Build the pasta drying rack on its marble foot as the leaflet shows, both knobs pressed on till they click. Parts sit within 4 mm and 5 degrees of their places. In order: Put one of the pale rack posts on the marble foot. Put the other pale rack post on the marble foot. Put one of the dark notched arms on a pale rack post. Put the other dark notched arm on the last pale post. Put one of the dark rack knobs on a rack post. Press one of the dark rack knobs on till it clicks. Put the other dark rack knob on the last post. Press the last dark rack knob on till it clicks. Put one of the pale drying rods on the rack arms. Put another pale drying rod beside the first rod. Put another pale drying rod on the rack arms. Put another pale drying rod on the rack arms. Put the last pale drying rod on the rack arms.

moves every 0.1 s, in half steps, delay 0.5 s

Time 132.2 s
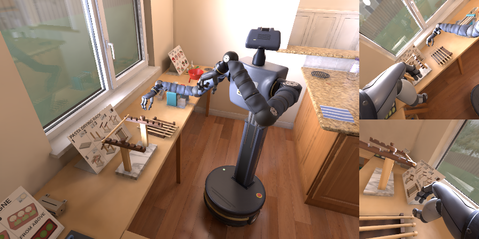C534 R441719617485590459431461439021t515529624i524564625m506565625r490540566l479539560e540693641 L539631520500600500587500452045t515483624i524423625m506423625r490460566l479461559e595628452

R540558514508484506500
R522548503
R505532496
R499516496
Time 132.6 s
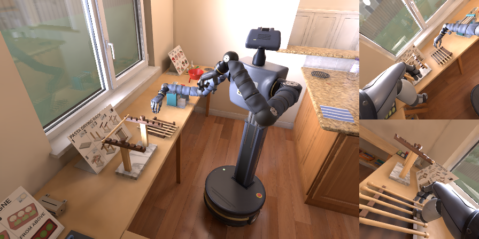C534 R458732626486593465449463423021t515529624i524564625m506565625r490540566l479539560e551696646 L539631520500600500587500452045t515483624i524423625m506423625r490460566l479461559e595628452

hold
hold
hold
hold
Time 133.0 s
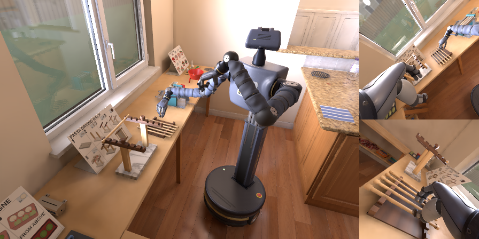C534 R467744629485594469460466415021t515529624i524564625m506565625r490540566l479539560e555698646 L539631520500600500587500452045t515483624i524423625m506423625r490460566l479461559e595628452

hold
R498516494
R494534489
R494542487500498500500
R494538489
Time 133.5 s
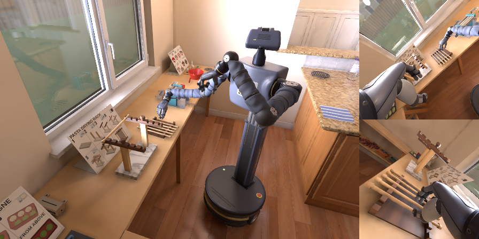C534 R467746629485594469460466415021t515529624i524564625m506565625r490540566l479539560e555698645 L539631520500600500587500452045t515483624i524423625m506423625r490460566l479461559e595628452

R496530493
R498522494
hold
R501502497
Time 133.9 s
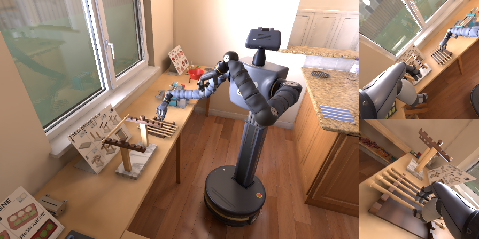C534 R467749628486594469460466415021t515529624i524564625m506565625r490540566l479539560e554698644 L539631520500600500587500452045t515483624i524423625m506423625r490460566l479461559e595628452

hold
hold
Rt500504500i500496500m501496500
Rt500505500m501495500
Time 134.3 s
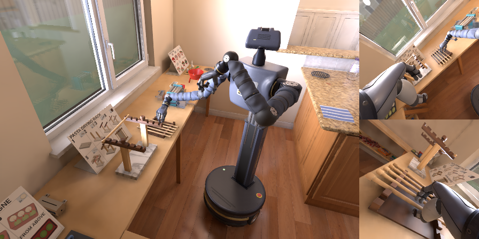C534 R466757626486594469460466415021t515529624i524564625m506565625r490540566l479539560e551699641 L539631520500600500587500452045t515483624i524423625m506423625r490460566l479461559e595628452

Rt500505500i500495500m500495500
Rt500505500i500495500m500495500
Rt500499500i500495500m500495500
Ri500495500m500495500
R500500500t501504499i500499499m500499499
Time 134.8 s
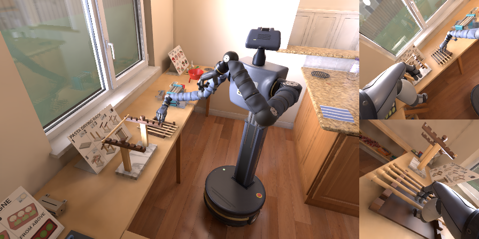C534 R466757626486594469460466415019t515530624i524564625m506564625r490540566l479539560e551699641 L539631520500600500587500452045t515483624i524423625m506423625r490460566l479461559e595628452

Rt501511497i499499499m500499498r500501499l500501498
R500498500t501513497i499499499m499498498r500500497l501500497
R500484500t501510497i499497499l501500497
R500468500i499496499m499496499r500500497l501501497
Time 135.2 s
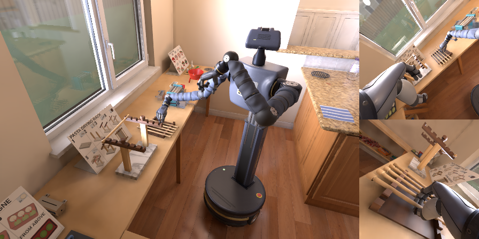C534 R466757626486594469460466415010t515533625i524558626m507558626r490540566l479539560e551699641 L539631520500600500587500452045t515483624i524423625m506423625r490460566l479461559e595628452

R500458500m500495498r500500497l501500497
R500456500t501508498r500500497l500500498
R502464499r500500497l500500498
R500474500
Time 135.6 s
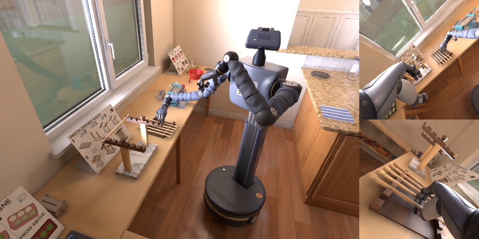C534 R466757626486594469460466415008t515534624i524557625m507557625r490540565l479539558e551699641 L539631520500600500587500452045t515483624i524423625m506423625r490460566l479461559e595628452

R500488500r500501498l500501498
hold
hold
R499472496501502502500r499501499l500501499
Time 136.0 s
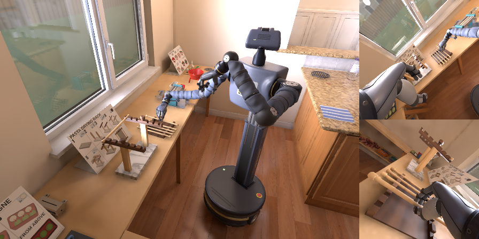C534 R466749626486594469460466415008t515535624i523558626m506558625r491540560l479539554e553698643 L539631520500600500587500452045t515483624i524423625m506423625r490460566l479461559e595628452

R495442491501504502500
R493416485500506500500
R492400482500508500500t500508498m500496498r500501499l500501499
R488392477499510503500
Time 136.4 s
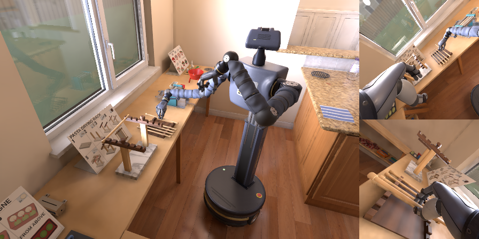C534 R466745626486594469460466415008t515535624i523558626m506557625r491541558l479540552e554698644 L539631520500600500587500452045t515483624i524423625m506423625r490460566l479461559e595628452

R487392473499510503500
R482396466501514502500
R479398461499516503500
R476402451499518503500
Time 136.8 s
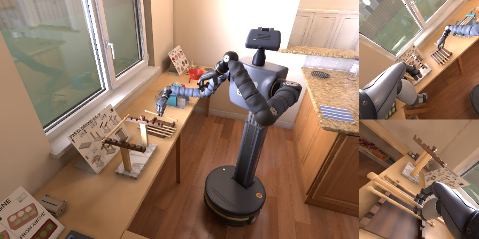C534 R465737624484594470459466415008t515535624i523558626m506557625r490541557l478541551e556698646 L539631520500600500587500452045t515483624i524423625m506423625r490460566l479461559e595628452

R471408444499522503500
R466418433499528504500
R461428425499530504500e455496479
R458440417499534504500e450498468
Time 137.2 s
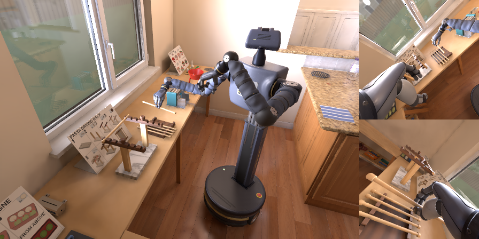C534 R462712618480594472452466419008t514535624i523557626m507557625r490542556l478542551e555695649 L539631520500600500587500452045t515483624i524423625m506423625r490460566l479461559e595628452

R454454412499538504500e446500459
R454468410497538505500e447502448
R454478410498538507500e447506433
R454490410500538506500e452512417
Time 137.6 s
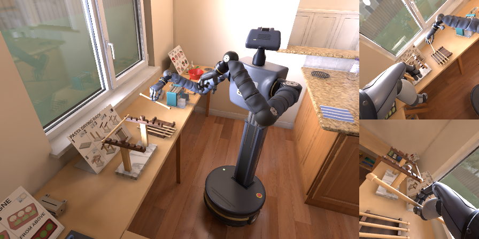C534 R455693607474593475440464429008t514535624i523557626m507557625r490542556l478542551e548693648 L539631520500600500587500452045t515483624i524423625m506423625r490460566l479461559e595628452

R454500410500540506500
R451508409500540506500
R453512408499538504500
R453514408499538504500
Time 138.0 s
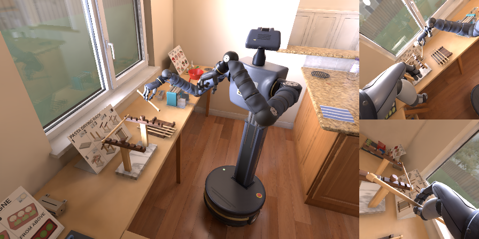C534 R445682589465592483425462447008t514535624i523557626m507557625r490542556l478542551e537693640 L539631520500600500587500452045t515483624i524423625m506423625r490460566l479461559e595628452

R453514408500538506500
R452514406500538506500
R452514406499540504500
R452518404499538504500
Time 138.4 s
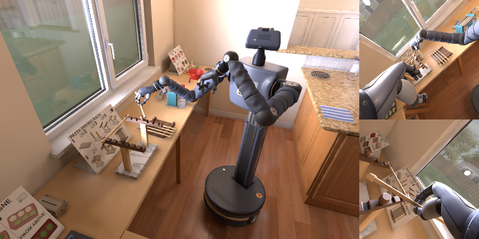C534 R434681570458590494414458470008t514535624i523557626m507557625r490542556l478542551e527695620 L539631520500600500587500452045t515483624i524423625m506423625r490460566l479461559e595628452

R453524408502536506500
R459532421501530504500
R469538439501524502500
R484542465501514502500
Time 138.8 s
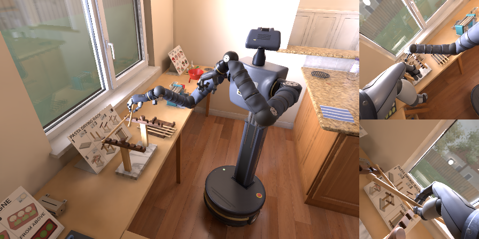C534 R424683551454589506411454495008t514535624i523557626m507557625r490542556l478542551e521692594 L539631520500600500587500452045t515483624i524423625m506423625r490460566l479461559e595628452

R496538487500506500500
R499524498
hold
hold
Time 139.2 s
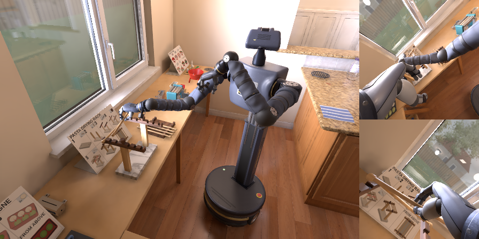C534 R414686533454587518415451518008t514535624i523557626m507557625r490542556l478542551e517679570 L539631520500600500588500452045t515483624i524423625m506423625r490460566l479461559e595628452

hold
hold
hold
hold
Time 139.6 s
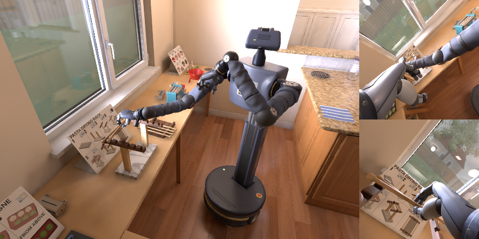C534 R411693528454586521417450524008t514535624i523557626m507557625r490542556l478542551e516673564 L539631520500600500587500452045t515483624i524423625m506423625r490460566l479461559e595628452

R503502501498502501500
R503506503498504501500
R503510501
R502514499
R502516499
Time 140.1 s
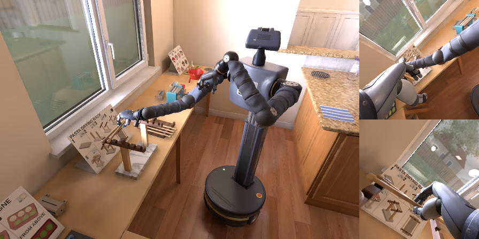C534 R411693528454587521417450524008t514535624i523557626m507557625r490542556l478542551e516674564 L539631520500600500587500452045t515483624i524423625m506423625r490460566l479461559e595628452

R501516502
R501512504498500501500
R502508508496500501500
R502508506494500502500
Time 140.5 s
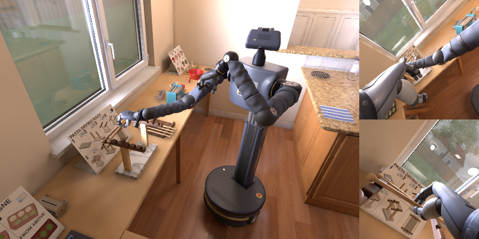C534 R412695528455587521417450526008t514535624i523557626m507557625r490542556l478542551e516674564 L539631520500600500587500452045t515483624i524423625m506423625r490460566l479461559e595628452

R501510504492500502500
R500510500492500502500
R500508500492500502500
hold
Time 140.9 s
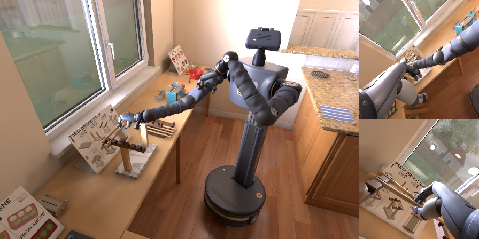C534 R412698529454587520417450526008t514535624i523557626m507557625r490542556l478542551e517675565 L539631520500600500587500452045t515483624i524423625m506423625r490460566l479461559e595628452

R500502500
hold
hold
hold
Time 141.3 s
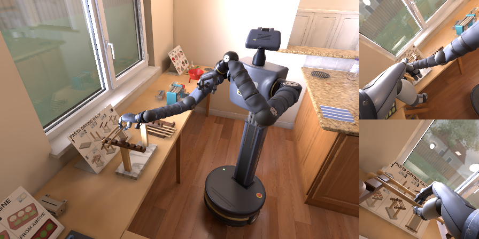C534 R412700529453587516418450529008t514535624i523557626m507557625r490542556l478542551e518677566 L539631520500600500587500452045t515483624i524423625m506423625r490460566l479461559e595628452

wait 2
Rt500504499i500498499m500498499
Rt500499500i500499500m500499500
Rt500498500i500501500m500501500
Rt500497500i500503500m500503500
Rt500497500i500504500m500504500
R502496499t500496500i500506500m500505500r500499502l500499501
R511474496m500504500r500497503l501497503
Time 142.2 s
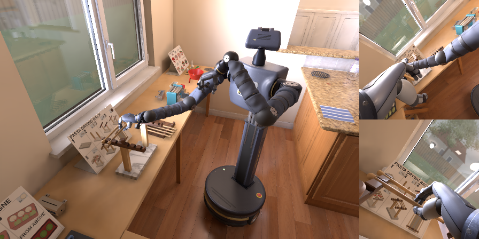C534 R412700529452587515418450529008t514535624i523558626m507558625r490542556l478542551e518678567 L539631520500600500587500452045t515483624i524423625m506423625r490460566l479461559e595628452

R521452499500498500500t501498500r500499506l500499504e504512511
R533438523500490500500r500500504l500499503e500532551
R543438549501478497500r500499503l501499505e503550581
R546446569503470495500r500500502e510554596
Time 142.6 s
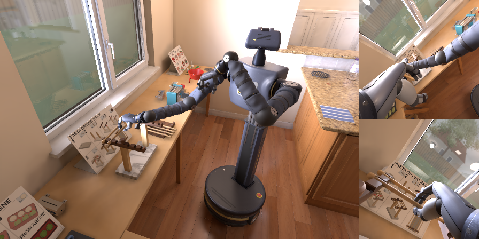C534 R412701529453587515418450529013t514532625i524560626m507560625r490542556l478542551e518678567 L539631520500600500587500452045t515483624i524423625m506423625r490460566l479461559e595628452

R544452582503464495500r500500502l501500504e511546604
R542456589503462497500r500500502l500500502e511536610
R542460589503462497500r500500502e510524613
R543468587503462495500e510512615
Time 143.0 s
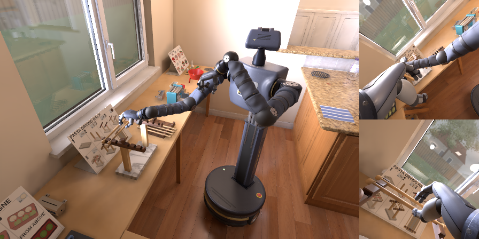C534 R416692530452587513418450527021t515529625i524565626m507565625r490540561l478540555e518681571 L539631519500600500587500452045t515483624i524423625m506423625r490460566l479461559e595628452

R543476587503462495500
R542490589503462495500
R542506589503462495500r500500501
R542522589503462495500
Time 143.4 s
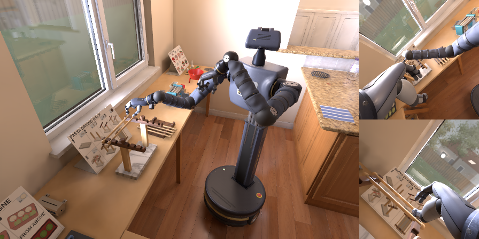C534 R424683544452588504413452508021t515529625i524565626m507565625r490540564l479539559e520691593 L539631520500600500587500452045t515483624i524423625m506423625r490460566l479461559e595628452

R541536587503462495500
R540552584503464495500
R538562578501466496500e572496577
R535572575501468496500e570498559
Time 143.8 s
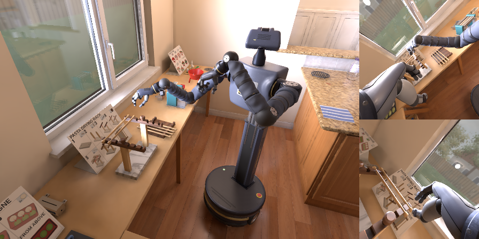C534 R435677564456589492413455479022t515529625i524565626m507565625r490540565l479539560e524693617 L539631520500600500587500452045t515483624i524423625m506423625r490460566l479461559e595628452

R533578569501470496500e564496546
R532582565503470495500e554496535
R531584561503472495500
R528586560501474497500
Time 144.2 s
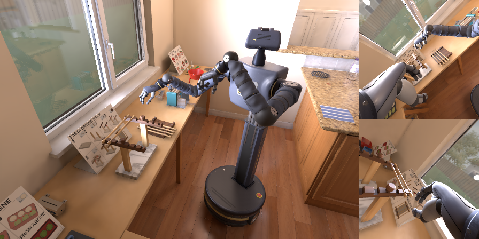C534 R444684582462591483421458455022t515529625i524565626m507565625r490540566l479539560e537692641 L539631520500600500587500452045t515483624i524423625m506423625r490460566l479461559e595629452

R528588558501474497500
R528588558503472497500
R528588558503472497500
R526588555503474497500
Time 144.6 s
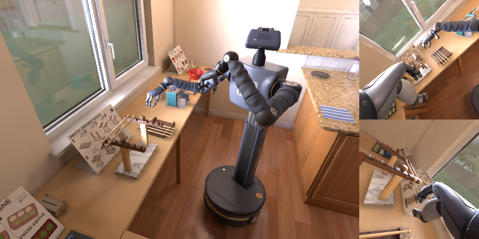C534 R452701597470592476432461438022t515529625i524565626m507565625r490540566l479539560e551691652 L539631520500600500587500452045t515483624i524423625m506423625r490460566l479461559e595628452

R524586547501478497500
R518578534501482497500
R511570522502486499500
R503552510502492499500
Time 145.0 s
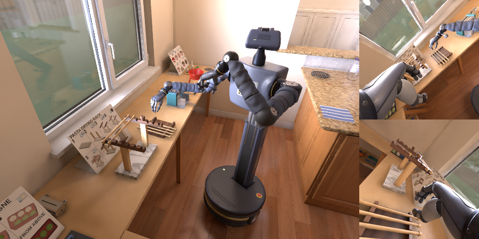C534 R457717608476593472443463427022t515529625i524565626m507565625r490540566l479539560e557692654 L539631520500600500587500452045t515483624i524423625m506423625r490460566l479461559e595628452

R500536500
R499516498
hold
hold
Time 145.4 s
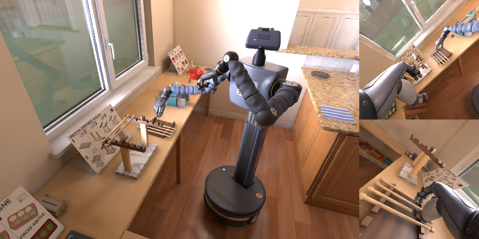C534 R463736619483594469456465417022t515528625i524565626m507565625r490540566l479539560e556693652 L539631520500600500587500452045t515483624i524423625m506423625r490460566l479461559e595628452

hold
hold
R498516492
R496534487
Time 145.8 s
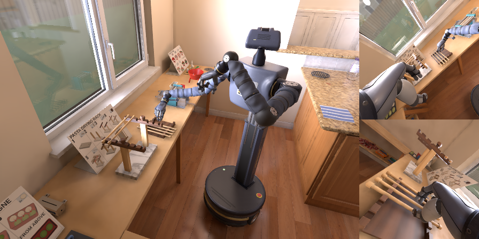C534 R463746621485594468460465415022t515528625i524565626m507565625r490540566l479539560e553694650 L539631520500600500587500452045t515483624i524423625m506423625r490460566l479461559e595628452

R496542487502500499500
R494538489
R497530490
R498522494
hold
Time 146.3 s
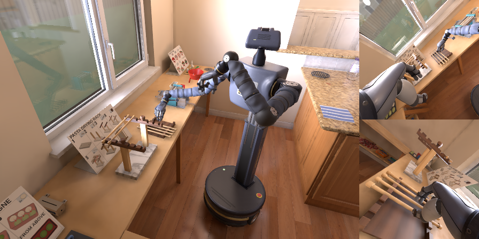C534 R463747621485594469460465415022t515528625i524565626m507565625r490540566l479539560e553694649 L539631520500600500587500452045t515483624i524423625m506423625r490460566l479461559e595628452

hold
R500500500
hold
Rt500505500i500495500m500495500
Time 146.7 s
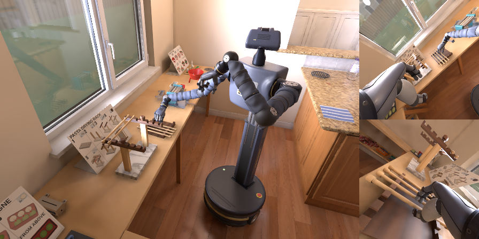C534 R462755618486594469460466415022t515528625i524565626m507565625r490540566l479539560e550696645 L539631520500600500587500452045t515483624i524423625m506423625r490460566l479461559e595628452

Ri500494500
Rt500505500i500494500m500495500
Rt500505500i500494500m500494500
Rt500505500i500494500m500494500
Rt500502499i500498499m499499499
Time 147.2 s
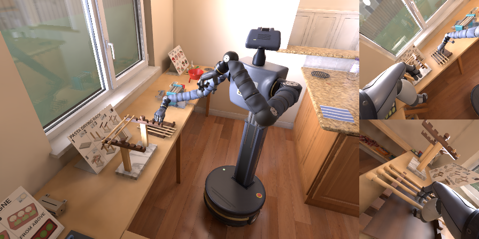C534 R462757618486594469460466415022t515528625i524565626m507565625r490540566l479539560e549696644 L539631520500600500587500452045t515483624i524423625m506423625r490460566l479461559e595628452

Rt500506498i499497498m499498498r500501499l500500499
Rt501511496i499496497m499496497r500500497l501500497
R500496500i499496499
R500484500i499495499r500500497l501501497
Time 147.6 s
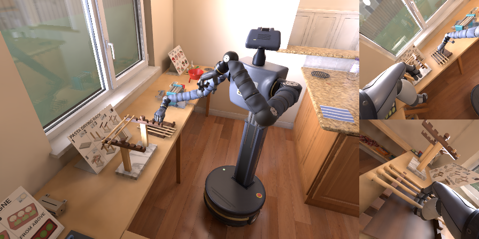C534 R462757618486594469460466415010t515534625i524558626m507559626r490540566l479539560e549696644 L539631520500600500587500452045t515483624i524423625m506423625r490460566l479461559e595628452

R500468500r500500497l501500497
R502458499r500500497l500500498
R502456499t501509498r500500497l500500498
R500464500
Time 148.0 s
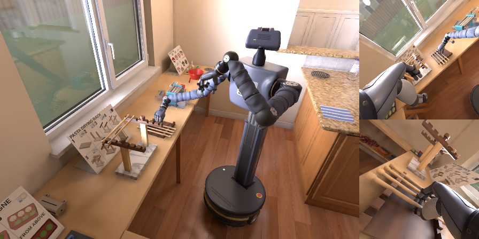C534 R462757618486594470460466415009t515534625i524557625m506558625r490540566l479539559e549696644 L539631520500600500587500452045t515483624i524423625m506423625r490460566l479461559e595628452

R500474500r500501497l500501498
R500486500
hold
R500500500t501509497m500496499r499501499l500501499
